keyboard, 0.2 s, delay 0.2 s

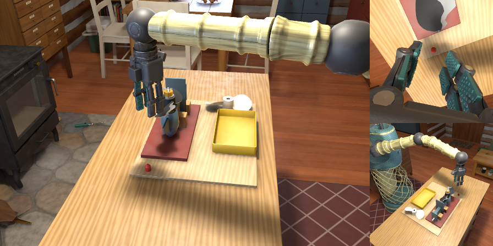R -110 507 884, 0 100 -1, 68 0 -73, 42. Camera 720, -1 54 84, 100 2 0

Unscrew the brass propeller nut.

> d16 r9 w41 e14
